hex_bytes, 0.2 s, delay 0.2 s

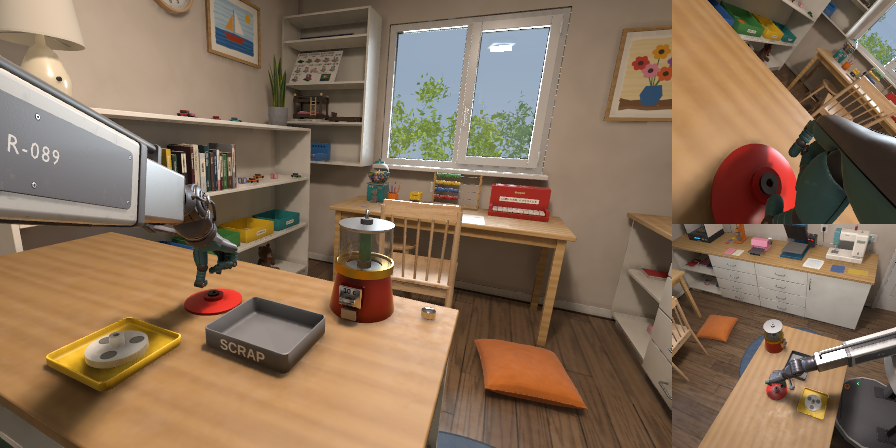R -272 326 736, 0 100 1, 17 -1 98, 26, tips 16 17 107, 16 80 106, 6 35 84, -9 30 75, -18 32 67. Base. Camera 380, 1 24 97, 100 -4 0

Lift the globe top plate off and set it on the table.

69984963C7F883E801C368008008008008008008017FE80D800800800800800800800800800
